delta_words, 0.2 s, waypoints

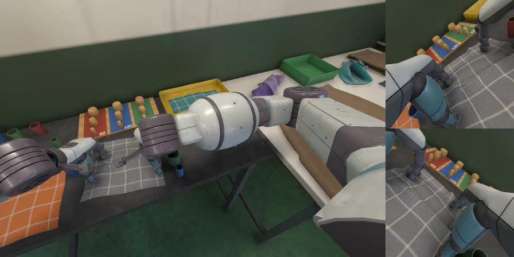R -149 511 327, -1 100 1, -48 -1 88, 119, tips 22 -13 152, 30 124 155, 6 138 153. L -320 509 276, 1 100 0, 14 0 -99, 71, tips 22 -16 153, 30 -102 155, 6 -112 154. Head -32 49. Camera 530, 0 75 66, 100 0 0

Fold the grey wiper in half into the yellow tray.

R down 1 tipaway 0 close 1t500502500i500503499m500492501 L right 1 down 1 near 1 tipaway 0 close 18t500490499i500506499m500509499
